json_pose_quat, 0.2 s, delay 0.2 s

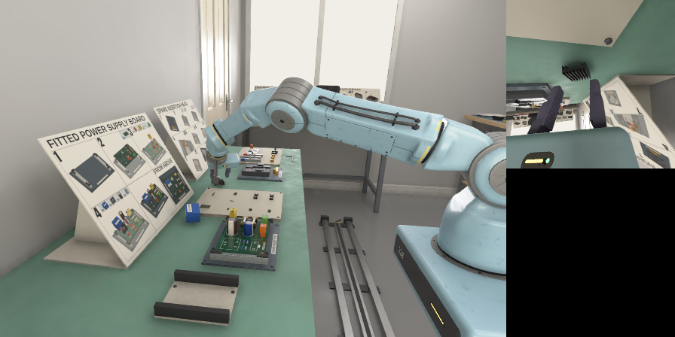R 698 -437 36, 23 -48 -85, 90 44 0, 42. Camera 433 580 383, 12 -95 -29, -99 -13 2
{"arm": {"position": [0.698, -0.437, 0.036], "rotation": [0.234, 0.507, 0.816, -0.148], "gripper": 0.042}}

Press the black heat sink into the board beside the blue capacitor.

{"arm": {"position": [0.697, -0.438, 0.013], "rotation": [0.233, 0.508, 0.816, -0.148]}}
